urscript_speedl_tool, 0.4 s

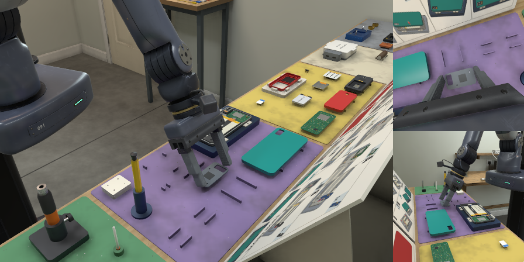R 29 425 505, 36 88 -31, -65 0 -76, 71. Base. Camera 449, -1 55 83, 100 1 0

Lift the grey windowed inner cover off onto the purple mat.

speedl(in_tool([-0.001, -0.002, 0.005, 0.00, 0.00, 0.00]), a=5)
rq_move(101)
set_base([0.000, 0.000, 0.000])
